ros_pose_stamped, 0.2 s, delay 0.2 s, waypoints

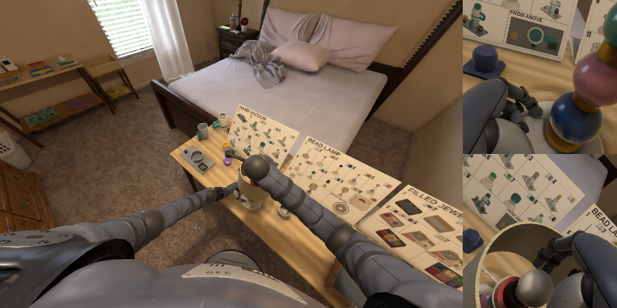R 467 -44 299, 0 0 -100, 92 -38 0, 53, tips 15 12 124, 24 81 125, 6 81 125, -10 40 62, -22 39 56. L 474 -12 39, -14 -77 -63, -98 18 0, 33, tips 18 -14 125, 16 -80 125, 6 -43 73, -9 -41 65, -22 -39 58. Base. Camera 123 12 857, 60 10 -79, 16 -99 0
right_pose: {position: {x: 0.4668, y: -0.0445, z: 0.2986}, orientation: {x: 0.831, y: 0.556, z: 0.000, w: 0.001}}
right_gripper: {position: 0.0535}
right_thumb: {thumb_x: 0.0147, thumb_y: 0.0123, thumb_z: 0.1244}
right_index: {index_x: 0.0239, index_y: 0.0807, index_z: 0.1254}
right_middle: {middle_x: 0.0060, middle_y: 0.0808, middle_z: 0.1254}
right_ring: {ring_x: -0.0101, ring_y: 0.0402, ring_z: 0.0617}
right_little: {little_x: -0.0215, little_y: 0.0392, little_z: 0.0556}
left_pose: {position: {x: 0.4735, y: -0.0119, z: 0.0389}, orientation: {x: 0.578, y: -0.692, z: 0.279, w: 0.330}}
left_gripper: {position: 0.0331}
left_thumb: {thumb_x: 0.0179, thumb_y: -0.0137, thumb_z: 0.1247}
left_index: {index_x: 0.0165, index_y: -0.0802, index_z: 0.1251}
left_middle: {middle_x: 0.0062, middle_y: -0.0434, middle_z: 0.0730}
left_ring: {ring_x: -0.0095, ring_y: -0.0405, ring_z: 0.0652}
left_little: {little_x: -0.0216, little_y: -0.0389, little_z: 0.0584}
base: {forward: 0.0000, left: 0.0000, turn_left: 0.000}

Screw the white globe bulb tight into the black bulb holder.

right_pose: {position: {x: 0.4681, y: -0.0437, z: 0.2977}, orientation: {x: 0.801, y: 0.599, z: 0.000, w: 0.001}}
right_thumb: {thumb_x: 0.0149, thumb_y: 0.0119, thumb_z: 0.1244}
right_index: {index_x: 0.0239, index_y: 0.0809, index_z: 0.1254}
right_middle: {middle_x: 0.0059, middle_y: 0.0810, middle_z: 0.1254}
right_ring: {ring_x: -0.0099, ring_y: 0.0401, ring_z: 0.0649}
right_little: {little_x: -0.0215, little_y: 0.0402, little_z: 0.0583}
left_pose: {position: {x: 0.4726, y: -0.0112, z: 0.0355}, orientation: {x: 0.579, y: -0.693, z: 0.276, w: 0.330}}
left_gripper: {position: 0.0372}
left_thumb: {thumb_x: 0.0154, thumb_y: -0.0103, thumb_z: 0.1247}
left_index: {index_x: 0.0145, index_y: -0.0838, index_z: 0.1252}
left_middle: {middle_x: 0.0062, middle_y: -0.0434, middle_z: 0.0731}
left_ring: {ring_x: -0.0095, ring_y: -0.0406, ring_z: 0.0645}
left_little: {little_x: -0.0215, little_y: -0.0389, little_z: 0.0584}
